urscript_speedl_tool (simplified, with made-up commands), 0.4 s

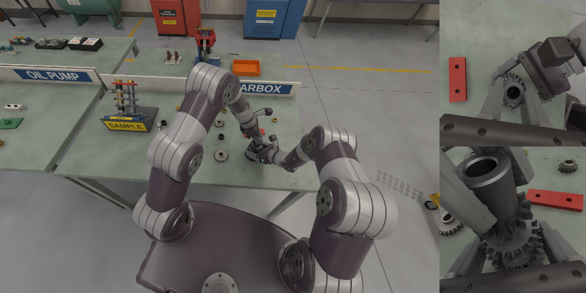R 177 736 470, -49 57 66, 80 1 60, 81. L 180 642 467, 49 87 -4, -7 0 -100, 29. Base. Camera 1606, 0 84 55, 100 0 0

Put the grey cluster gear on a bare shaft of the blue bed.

right: speedl(in_tool([0.007, -0.001, -0.006, -0.01, 0.00, 0.01]), a=5)
right: rq_move(64)
left: speedl(in_tool([0.005, -0.002, -0.008, 0.02, 0.00, 0.00]), a=5)
left: rq_move(204)
set_base([0.000, 0.000, 0.000])
